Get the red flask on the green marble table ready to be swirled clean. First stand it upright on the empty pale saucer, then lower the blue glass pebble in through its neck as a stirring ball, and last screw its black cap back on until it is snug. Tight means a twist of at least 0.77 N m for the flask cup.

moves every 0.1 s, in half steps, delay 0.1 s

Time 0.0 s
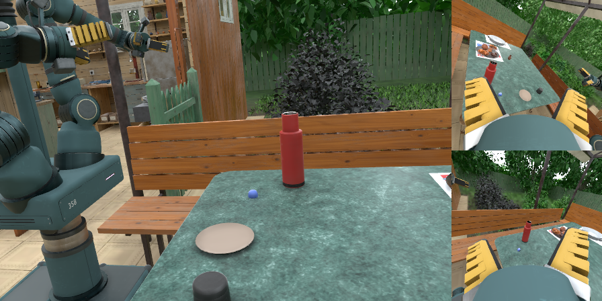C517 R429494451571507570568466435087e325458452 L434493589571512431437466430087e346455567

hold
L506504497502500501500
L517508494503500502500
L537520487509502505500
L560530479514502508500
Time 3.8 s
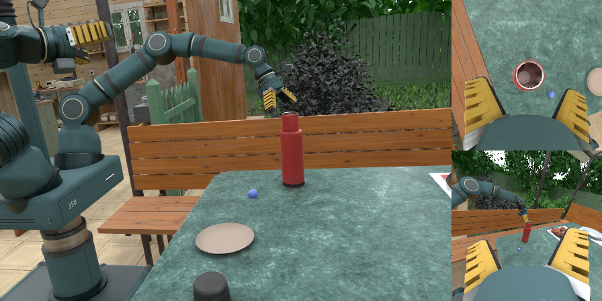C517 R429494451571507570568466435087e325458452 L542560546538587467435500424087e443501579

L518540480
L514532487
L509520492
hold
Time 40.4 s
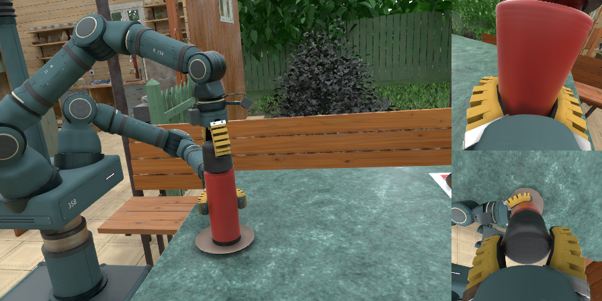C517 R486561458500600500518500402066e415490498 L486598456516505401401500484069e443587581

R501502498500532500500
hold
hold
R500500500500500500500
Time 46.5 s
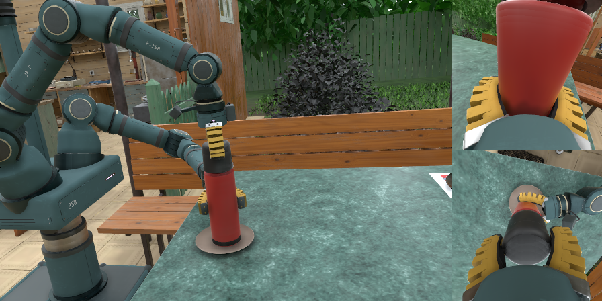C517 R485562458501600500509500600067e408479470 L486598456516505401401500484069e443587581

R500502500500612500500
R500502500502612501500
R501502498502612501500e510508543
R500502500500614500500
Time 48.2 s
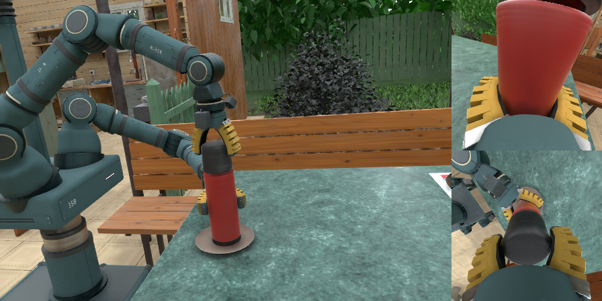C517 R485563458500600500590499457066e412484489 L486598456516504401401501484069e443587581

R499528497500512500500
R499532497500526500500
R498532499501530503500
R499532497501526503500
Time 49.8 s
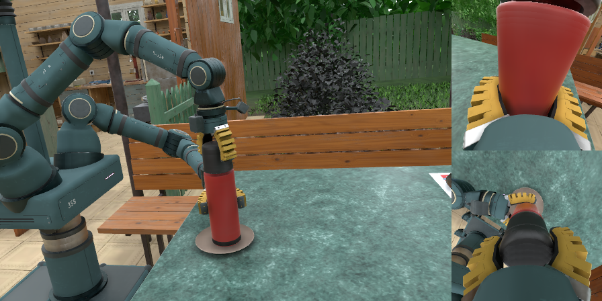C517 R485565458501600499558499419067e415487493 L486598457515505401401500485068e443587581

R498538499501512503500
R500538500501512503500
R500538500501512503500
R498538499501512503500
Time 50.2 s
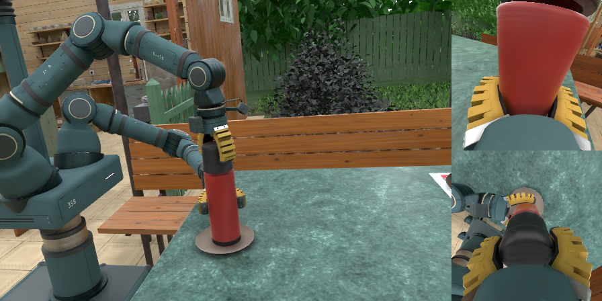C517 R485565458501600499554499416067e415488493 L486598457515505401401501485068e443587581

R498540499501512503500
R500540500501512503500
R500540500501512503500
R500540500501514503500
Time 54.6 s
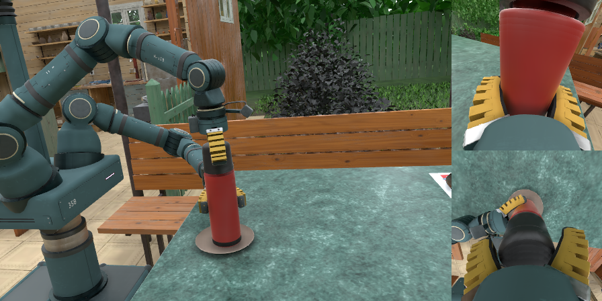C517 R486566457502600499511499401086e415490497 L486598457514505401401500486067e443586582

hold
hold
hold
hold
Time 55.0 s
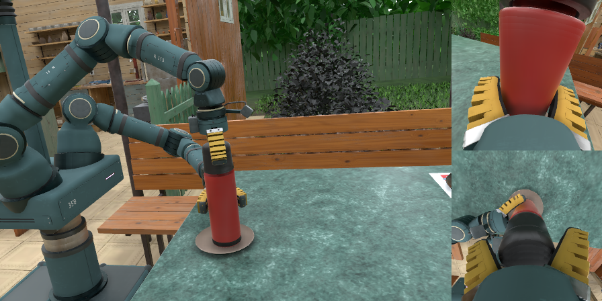C517 R486566457502600499511499401087e415490497 L486598457514505401401500486087e443586582

R500498500500498500500 L502500505
R502488501502498501500 L499500518
R502468501502498501500 L495498536
R502446501 L491498557
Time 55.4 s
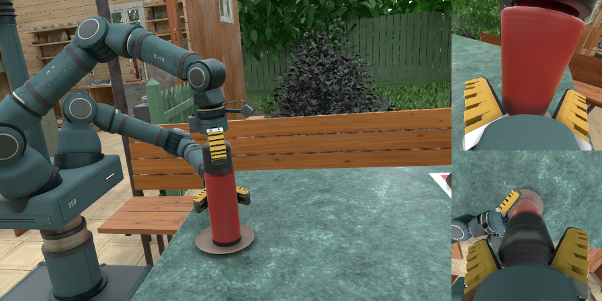C517 R486564457501600500512499401087e415489496 L485598459514505401401500486087e442586585

R497430501 L490496570
R488426500 L489496576
R470430504 L488486574
R443434507 L488470574
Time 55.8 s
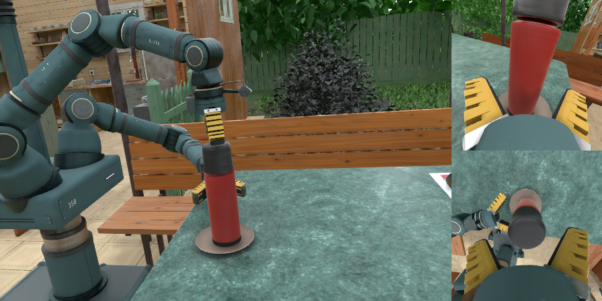C517 R484551458501600500513499401087e409482496 L483597474515505401401500485087e438584599

R422440511 L489452572
R415446512 L490438566
R428458510e435458521 L491438552
R449472505 L495454536
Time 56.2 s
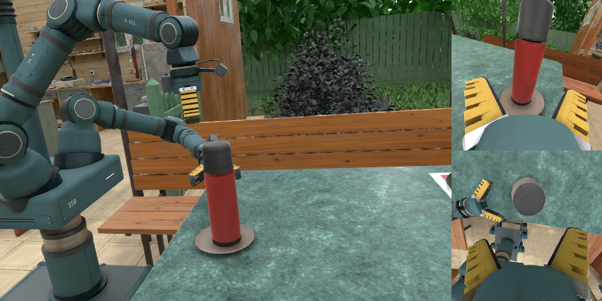C517 R469538460502600500512499401087e395471500 L481587488515505401401500485087e435575612

R470484504 L497472521
R487494502 L500488509
hold
hold
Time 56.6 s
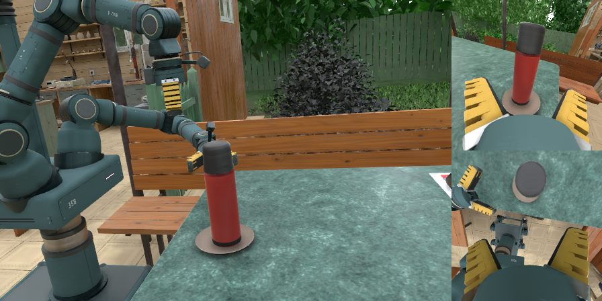C517 R464535460502600500513499401087e391469501 L480582492515505401401500485087e435572615

R500500500
hold
hold
hold
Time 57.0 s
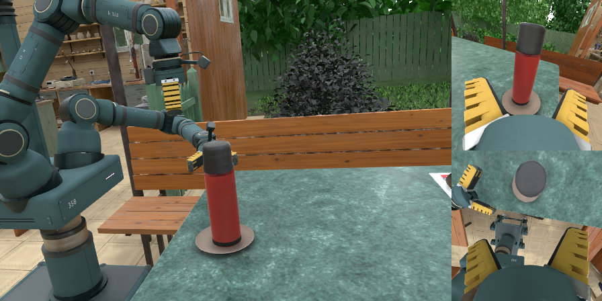C517 R464536460501600500513499401087e391469501 L481582492514505401401500486087e435572615

hold
hold
hold
hold
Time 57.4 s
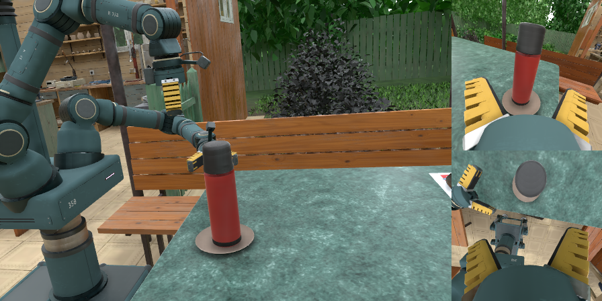C517 R464536460501600500513499401087e391469501 L481582492514505401401500486087e435572615

done
